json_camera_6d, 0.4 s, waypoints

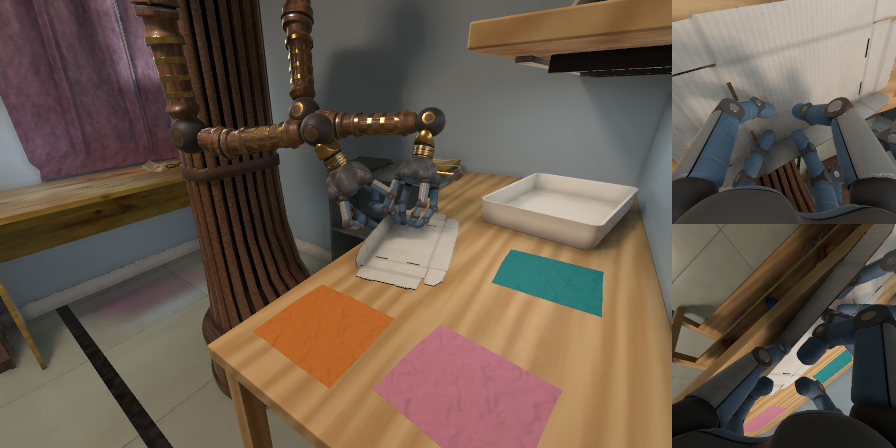R 101 0 830, 52 82 25, 72 -27 -64, 15, tips 0 0 178, 34 0 132, 0 35 132, -34 0 132. L 206 -11 887, -21 98 6, 15 9 -98, 41, tips 0 30 179, 31 0 179, 0 -31 179, -30 0 179. Base. Camera 1178, -4 -92 -40
{"right": {"position": [0.101, 0.000, 0.830], "rotation": [0.455, -0.513, 0.728, 0.723, -0.265, -0.638], "gripper": 0.015, "thumb": [0.000, 0.000, 0.178], "index": [0.034, 0.000, 0.132], "middle": [0.000, 0.035, 0.132], "ring": [-0.034, 0.000, 0.132]}, "left": {"position": [0.206, -0.011, 0.887], "rotation": [0.966, 0.200, 0.165, 0.149, 0.089, -0.985], "gripper": 0.041, "thumb": [0.000, 0.030, 0.179], "index": [0.031, 0.000, 0.179], "middle": [0.000, -0.031, 0.179], "ring": [-0.030, 0.000, 0.179]}, "base": [0.000, 0.000, 0.000]}

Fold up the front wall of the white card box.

{"right": {"position": [0.105, -0.001, 0.828], "rotation": [0.454, -0.513, 0.729, 0.721, -0.269, -0.639], "gripper": 0.000, "thumb": [0.000, 0.010, 0.172], "index": [0.034, 0.000, 0.132], "middle": [0.000, 0.035, 0.132], "ring": [-0.034, 0.000, 0.132]}, "left": {"position": [0.205, 0.000, 0.895], "rotation": [0.961, 0.215, 0.171, 0.154, 0.093, -0.984], "gripper": 0.062, "thumb": [0.000, 0.030, 0.179], "index": [0.044, -0.007, 0.184], "middle": [0.007, -0.052, 0.186], "ring": [-0.030, 0.000, 0.179]}, "base": [0.000, 0.000, 0.000]}
